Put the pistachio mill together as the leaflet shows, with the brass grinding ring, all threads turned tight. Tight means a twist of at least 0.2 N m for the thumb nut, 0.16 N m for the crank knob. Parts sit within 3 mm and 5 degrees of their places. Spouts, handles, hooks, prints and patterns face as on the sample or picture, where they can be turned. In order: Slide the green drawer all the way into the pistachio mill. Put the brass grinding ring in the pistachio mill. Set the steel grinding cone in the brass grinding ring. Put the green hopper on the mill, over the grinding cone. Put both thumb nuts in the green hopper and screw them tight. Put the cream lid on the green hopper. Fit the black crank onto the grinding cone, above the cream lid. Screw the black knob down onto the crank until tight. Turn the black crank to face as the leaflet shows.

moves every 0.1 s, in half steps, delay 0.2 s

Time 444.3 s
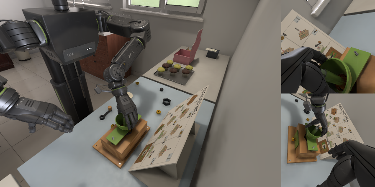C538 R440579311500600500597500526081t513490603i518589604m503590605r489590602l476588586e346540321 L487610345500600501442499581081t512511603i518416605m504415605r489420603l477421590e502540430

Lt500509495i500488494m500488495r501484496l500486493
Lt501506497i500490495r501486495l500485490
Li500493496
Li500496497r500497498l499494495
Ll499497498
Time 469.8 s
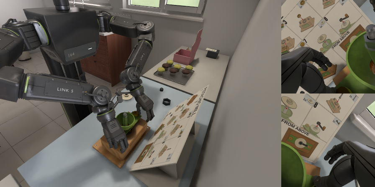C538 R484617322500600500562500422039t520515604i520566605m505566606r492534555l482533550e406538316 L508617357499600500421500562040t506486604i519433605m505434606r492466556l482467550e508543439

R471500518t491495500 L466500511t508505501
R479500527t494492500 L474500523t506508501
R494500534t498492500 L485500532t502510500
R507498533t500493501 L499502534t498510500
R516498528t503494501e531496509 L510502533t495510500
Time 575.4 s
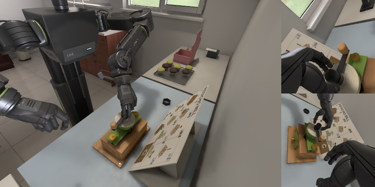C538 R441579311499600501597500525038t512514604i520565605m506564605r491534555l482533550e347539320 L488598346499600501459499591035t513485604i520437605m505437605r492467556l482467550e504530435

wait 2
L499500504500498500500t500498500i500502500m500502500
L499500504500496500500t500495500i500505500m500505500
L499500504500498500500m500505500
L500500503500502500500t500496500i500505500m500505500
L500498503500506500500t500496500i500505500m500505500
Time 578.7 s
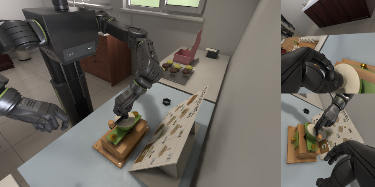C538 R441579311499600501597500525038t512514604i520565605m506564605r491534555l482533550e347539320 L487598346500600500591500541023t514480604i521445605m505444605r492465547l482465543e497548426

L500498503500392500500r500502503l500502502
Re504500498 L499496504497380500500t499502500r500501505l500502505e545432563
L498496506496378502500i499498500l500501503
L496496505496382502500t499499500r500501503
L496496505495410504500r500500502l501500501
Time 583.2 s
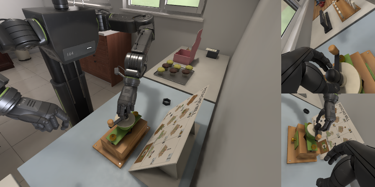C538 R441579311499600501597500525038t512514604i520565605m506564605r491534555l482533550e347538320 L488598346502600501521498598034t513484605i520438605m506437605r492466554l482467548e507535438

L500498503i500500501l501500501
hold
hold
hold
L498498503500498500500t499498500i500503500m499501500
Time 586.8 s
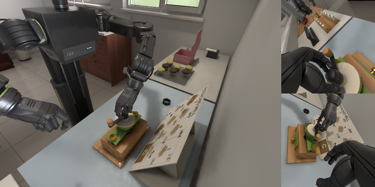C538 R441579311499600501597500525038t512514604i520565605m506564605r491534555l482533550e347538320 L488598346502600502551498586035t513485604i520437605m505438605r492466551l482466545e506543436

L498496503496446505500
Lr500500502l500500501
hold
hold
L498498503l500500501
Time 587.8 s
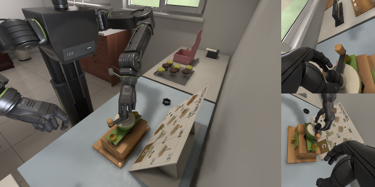C538 R441579311499600501597500525038t512514604i520565605m506564605r491534555l482533550e347538320 L487598346500600500505500600034t513484604i520437605m505438605r492466556l482467550e506528438

L500500503500502500500t500496500i500504500m500504500
L499498502500506500500t500496500i500504500m500504500
L499498502500514500500t500501500i500504500m500504500
L498498503500536500500i500504500m500504500
L499500504500562500500i500505500m500499500
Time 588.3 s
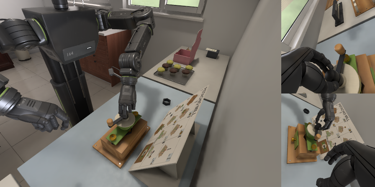C538 R441579311499600501597500525038t512514604i520565605m506564605r491534555l482533550e347538320 L487598346500600500506500600024t513480605i520443605m505444605r492466556l482467550e506528438

L499500504500582500500t500496500i500501500m500501500
L498498506497592500500t500488498i499504499m500505498r500500498l501500498
L498498506497596500500t501482495i498507497m500509497
L498498503496596502500t501481494i498510496m499509496r500500497l501500498
L498498503499596502500t500481494i499511496m499511496l501500498e452536435
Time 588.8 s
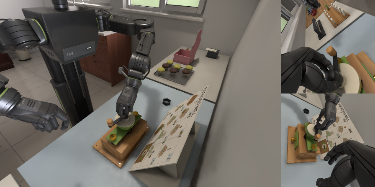C538 R441579311499600501597500525038t512514604i520565605m506564605r491534555l482533550e347538320 L487598346500600501549499587021t514479605i520445605m505445605r492466555l482467549e507539438

L496498505499592502500i499511497r500500498
L496496505499568502500r500500498l500500498
L496496505499540502500t498482494m500509496r500500498l500500498
hold
Lt498484495i499508497m500507497r500500498l500500498
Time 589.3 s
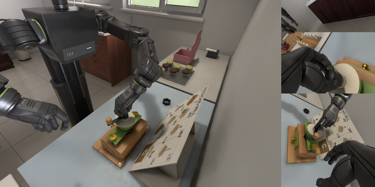C538 R441579310499600501597500525038t512514604i520565605m506564605r491534555l482533550e347538320 L487598346499600501589500546019t515478604i520447605m505446605r492466551l483467546e499548428

L498496503498502499500t498486496i499506498m500506498r500500498
Lt499487497r500500498l500499499
Lr500499498l500499499
Lt499489498i500504499m500505499r500499499
L499498504500502500500t500496499i500501499m500502499r500500501
L500498503500504500500t500500499i500499500m500499500l500501501
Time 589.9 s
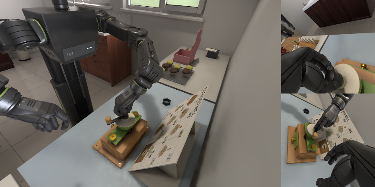C538 R441579311499600501597500525038t512514604i520565605m506564605r491534555l482533550e347538320 L487598346499600500591501542020t513479604i520447605m505446605r492466548l482466544e498548426

L500498503500500500500t500501500i500499500m500499500
L499498504500488500500t500501500i500498500m500498500
L500498503501454498500t499502500i500498500m500497500
L500498503501418498500t499505500i500494500m500493500r500500501l500500501e551478565
L500498503498390499500t499504500i500494500r500500502
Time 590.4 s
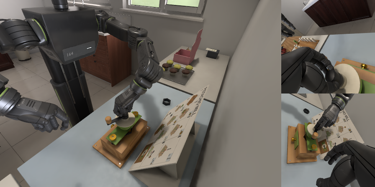C538 R441579310499600501597500525038t512514604i520565605m506564605r491534555l482533550e347538320 L487598346499600500590500544025t514482605i520444605m505444605r492466549l482467544e498548426

L499496504497378500500t500501500l500499503
L496496505496378502500m501498500r500500502l500500503
L495496504495382504500t500499500i500499500
L495496504495412504500r500500502
L496496505496446505500l500500501
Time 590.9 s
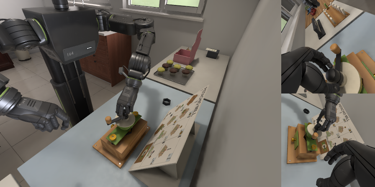C538 R441579311499600501597500525038t512514604i520565605m506564605r491534555l482533550e347538320 L488598346502600502536498593034t513484604i520438605m505437605r492466552l482467548e507539437

Lr499500502l501500501
Lr499500502l501500502
hold
Lr500500501l500500501
hold
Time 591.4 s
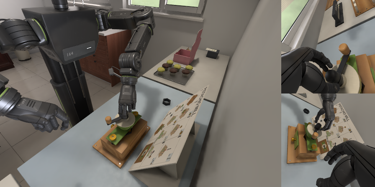C538 R441579311499600501597500525038t512514604i520565605m506564605r491534555l482533550e347538320 L488598346500600500505500600034t513484604i520438605m505437606r491466555l482467550e506528438

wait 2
L499500502500498500500t500495500i500503500m500505500
Li500504500
Lt500495500i500504500m500506500
L499498504500502500500t500501500i500504500m500506500
L499498504500506500500t500501500i500504501m500506500
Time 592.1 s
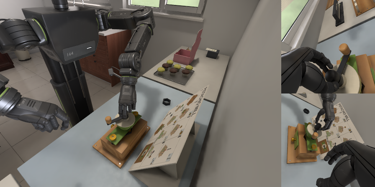C538 R441579311499600501597500525038t512514604i520565605m506564605r491534555l482533550e347538320 L487598346499600500505500600027t513481605i520441605m505441606r492466555l482467550e506528437

L499498504500514500500i500504501m500501500
L499500504500536500500i500505500m500500499
L499500504500562500500t500499500i500503499m500503499
L498500503500582500500t500492498i499505498m500506498l500500499
L499498504497592500500t501485496i498508497m499509497r500500498l501500498
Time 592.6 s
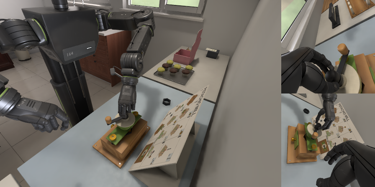C538 R441579310499600501597500525038t512514604i520565605m506564605r491534555l482533550e347538320 L487598345500600501516499599025t513482605i520445606m505444606r492466555l482467550e506530438

L498498506497596500500t501480495i498511497m499511496
L498498506496596502500t500481495r500500498l501500498e469552455
L496498505499596502500r500500498l501500498
L496498505499592502500t499483495r500500498
L496498505499568502500r500500498l500500498
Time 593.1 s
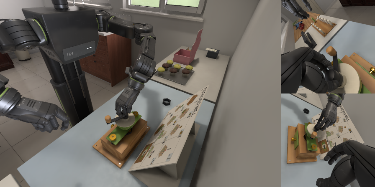C538 R441579311499600501597500525038t512514604i520565605m506564605r491534555l482533550e347538320 L487598346500600501570499572019t514478604i520446606m505446605r492466553l483467548e505545435

hold
Lt497484495m500508496r500500498l500500498
Lt496482494m500508496r500500498
Lr500500498l500499498
L498496506498502499500r500499498
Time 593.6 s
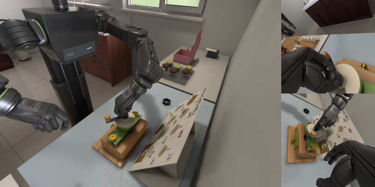C538 R441579310499600501597500525038t512514604i520565605m506564605r491534555l482533550e347538320 L487598346499600500590501543019t515479604i520447606m504448605r492466550l482467545e498548426

hold
hold
hold
L499496504500502500500t496486496i499507497m501506497r500499499l500499500
L499496504500504500500t499495499i500503499m500502499r500499500
L499496504500500500500t500501500i500499500m500499500r500501500l500501500
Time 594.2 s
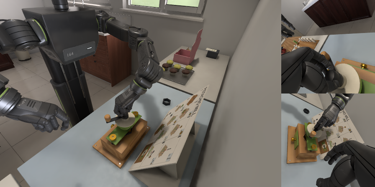C538 R441579310499600501597500525038t512514604i520565605m506564605r491534555l482533550e347538320 L487598346500600500591500542019t515479604i520447606m504447605r492466548l482466543e498548426

L499498504500488500500t500501500i500499500r500501500l500501500
L500498503501454498500t499502500i500498500m500498500
L500498503501418498500t500502500i500498500m500498500e549478564
L500498503498392499500t499505500i500493500m500493500r500500501l500500501
L499498504497378500500t499504500i500492500m500493500r500500503
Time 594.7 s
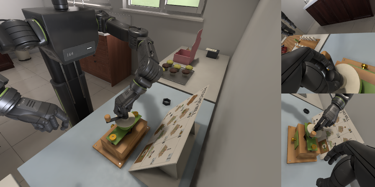C538 R441579311499600501597500525038t512514604i520565605m506564605r491534555l482533550e347538320 L487598346500600501588500548024t515481604i520445605m504445605r492466548l482467543e499548427

L498498503496378502500t498501500m501495500r500501503l500500503e523404538
L495496504495382504500i500498500r500500505e503396512
L496496505496412505500
L496496505496446505500i500501500l500500501
Lr500500502l500500501
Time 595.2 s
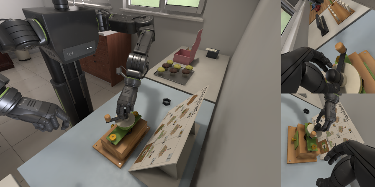C538 R441579311499600501597500525038t512514604i520565605m506564605r491534555l482533550e347538320 L488598345502600501529498596035t513485604i520436606m505438605r492467551l482467546e507534438

Ll501501503
hold
hold
Ll500500501
hold
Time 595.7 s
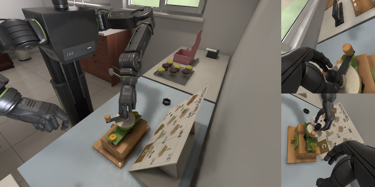C538 R441579311499600501597500525038t512514604i520565605m506564605r491534555l482533550e347538320 L488598346500600500505500600034t513484604i520437606m505438605r492466555l482468549e506528438

hold
L500498503500498500500t500496500i500505500m500505500
L500498503500496500500t500495500i500506500
L498498503500498500500t500495500i500506500m500505500
L498500503500502500500t500496500i500506500m500505500
L498500503500506500500t500501500i500506500m500505500
L498500503500514500500t500499500i500502500m500501500
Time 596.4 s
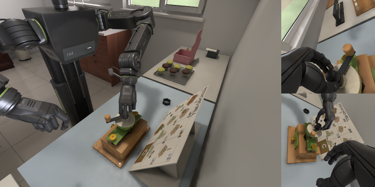C538 R441579311499600501597500525038t512514604i520565605m506564605r491534555l482533550e347538320 L488598346500600500504500600025t513481605i520443606m505443605r492466555l482468550e506528437

L499500504500538500500t501491498i499504498m500503498l500500499
L499500504500562500500t501482495i499506497m500506497r500500498l501500498
L499498504500582500500t502479493i499509497m500508496
L499498504497590500500t501481494m500508497r500500497l501500498
L498496503497596500500t498482494i498510497m500508497l500500498
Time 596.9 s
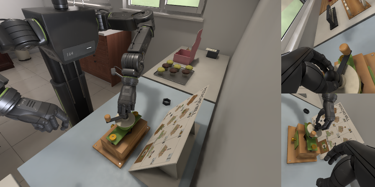C538 R441579311499600501597500525038t512514604i520565605m506564605r491534555l482533550e347538320 L487598346500600501521499598021t514479604i520446605m505445605r492466555l482468549e507533438

L496496505497598500500t495482495r500500498l500500498
L496496505499598502500r500500498l500500498e452536435
L495496506498594503500t492483495i499511497r500500498
L495496506498568503500t490483495r500500498l500499498
L495496506499540502500t488483494r499500498
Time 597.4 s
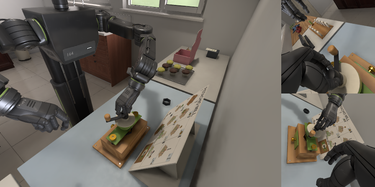C538 R441579310499600501597500525038t512514604i520565605m506564605r491534555l482533550e347538320 L488598346500600501574499567018t520477604i519445605m505447604r492467551l483467546e503546433

hold
L498498506498508499500t486482494r500499499l500499499
hold
hold
Li499509497r500499499l500499499
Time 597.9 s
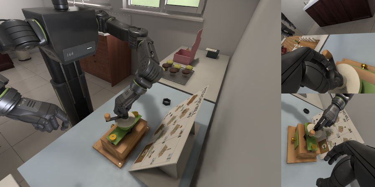C538 R441579311499600501597500525038t512514604i520565605m506564605r491534555l482533550e347538320 L487598346499600500590501543018t520477604i519446605m504447604r492466548l482466544e498548426

L499498502t495488496i499506498m501506498
L499498502500504500500t496496499i500502499m500502499l500500501
Lt500501500i500499500m500499500r500501501l500501501
L499498504500502500500t499501500i500499500m500498500
L499498504501490498500t498502500i499498500m500497500
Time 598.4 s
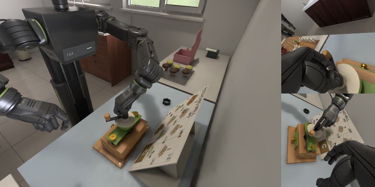C538 R441579311499600501597500525038t512514604i520565605m506564605r491534555l482533550e347538320 L487598346499600500591501542019t521477604i520446605m504447605r492465547l482465543e498548426

L500498503501464498500t498502500m500497500
L500498503501434498500t497506500i500493500m500494500r500500501l500500501
L500498503500412500500t494507500r500500503l501501503e549474564
L499498504497402500500t494504500m501496500r500501503l500501502
L499496504496398502500t495501500r500500505
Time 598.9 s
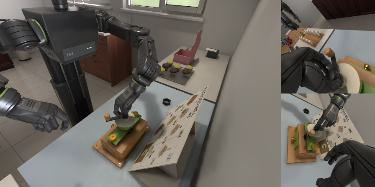C538 R441579310499600501597500525038t512514604i520565605m506564605r491534555l482533550e347538320 L487598345501600501580499560029t519482604i520440605m504440605r492466549l482466544e501547429

L496496505496404502500t497499500l500500501e518422529
L495496504498430503500
L498498503498460503500l501500501
Lr499500501l500500501
Ll500500501
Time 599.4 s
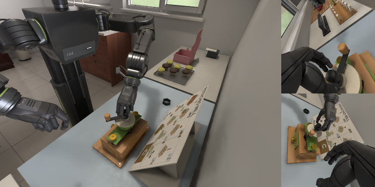C538 R441579311499600501597500525038t512514604i520565605m506564605r491534555l482533550e347538320 L487598346501600500531499595034t513484604i520438605m505438605r492466554l482467547e507535438

L499498504r500500501l500500501
Ll500500501
Ll500500501
Lt500497500i500503500m500502500l501500502
Lt500495500i500505500m500504500
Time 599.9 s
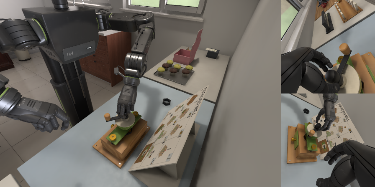C538 R441579311499600501597500525038t512514604i520565605m506564605r491534555l482533550e347538320 L487598346500600500526500596034t513484604i520438605m505438605r492466556l482467548e507533439

Li500505500
Lt500496500i500505500m500504501
Lt500501500i500505500m500504501
Li500506500m500505500
Li500501500m500506500
Lt500489498i499506498m500505498r500500499l500500499
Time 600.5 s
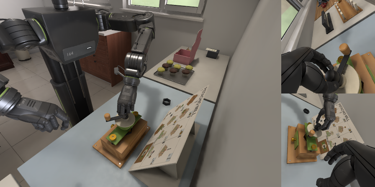C538 R441579311499600501597500525038t512514604i520565605m506564605r491534555l482533550e347538320 L487598346500600500527500596024t513480605i520444606m505443606r492466556l483467550e507533439

Lt502477493i498511496m500509495r500500497l500500498
Lt502474491i498513495m500511494
Lt502480494i498510497m500509496l500500498
L499496502500510500500i498511496r500500498l500500498
L499496502500522500500r500500498
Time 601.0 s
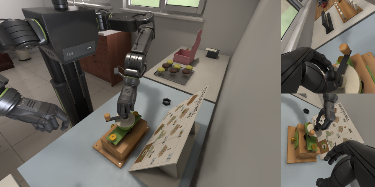C538 R441579311499600501597500525038t512514604i520565605m506564605r491534555l482533550e347538320 L487598346500600500527500596020t513478604i520446605m505446605r492466553l482467548e507533439

L500498503500532500500t501480493r500500498l501500498
L500498503500536500500t501478493r500500498
L499498504500538500500i498512496m500509496r500500498l500500498
L498498503500538500500t499477492i498513496m500510496r500500498
L498498503500538500500t498474490i498514495m500512495
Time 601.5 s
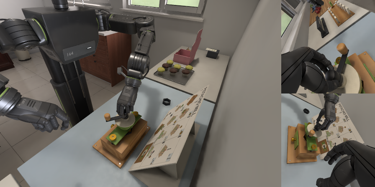C538 R441579311499600501597500525038t512514604i520565605m506564605r491534555l482533550e347538320 L488598345500600500540500592020t515478604i520446605m505446605r492467551l483467546e507538438

L499498502500540500500t497473490i498515495r500499498l500499499
L500496503500540500500i498514495
L498496503500538500500t495474490
L498496503499528502500
Lt492474489r499499499l500499499
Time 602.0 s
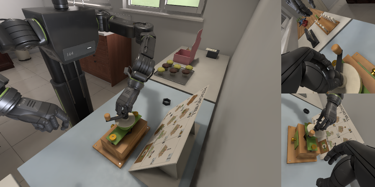C538 R441579311499600501597500525038t512514604i520565605m506564605r491534555l482533550e347538320 L488598345500600500562500578018t519478604i520446605m505447605r492466548l482466544e505544436

hold
Lt490474489m499510495
hold
Lt489474489r500499500
Lt495481494i499511497m500507497
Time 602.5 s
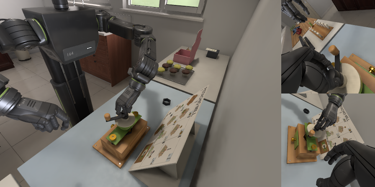C538 R441579311499600501597500525038t512514604i520565605m506564605r491534555l482533550e347538320 L488598345499600500571501571017t520477604i520446605m504448604r491465547l482465543e504546434

L498496503501502498500t497493498i500504499m501503499
L496496505501504498500t501501500i500499500m501500500r500501500
L496498505501500498500t499501500i499498500m501499500e498494496
L498498506500492500500t499501500i499498500m500498500e503490502
L499498504500466500500t499501500i500497500m500497500
L500498503500440500500t498505500i500494500m500493500r500500501l500500501
